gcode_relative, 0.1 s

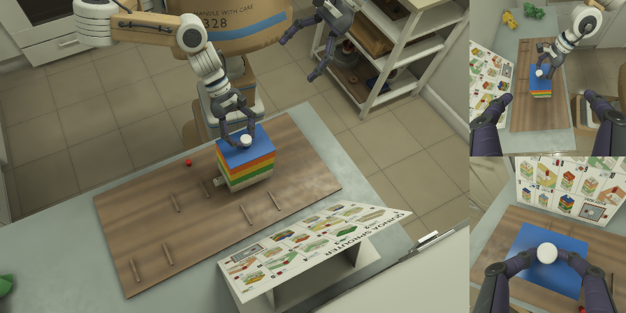R 488 -84 204, 54 28 -79, 45 -89 0, 25, tips 0 -22 145, 0 20 146. L 427 61 403, 11 -65 -75, -99 -16 0, 112, tips 0 65 146, 0 -64 147. Base. Camera 960 -238 988, -47 13 -87, 27 96 -1

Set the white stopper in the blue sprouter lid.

T1 G91 G1 X-0.1 Y-0.9 Z0.0 A0.0 B0.0 C0.0 S10.1
T2 G91 G1 X0.0 Y0.0 Z0.0 A0.0 B0.0 C0.0 S112.3
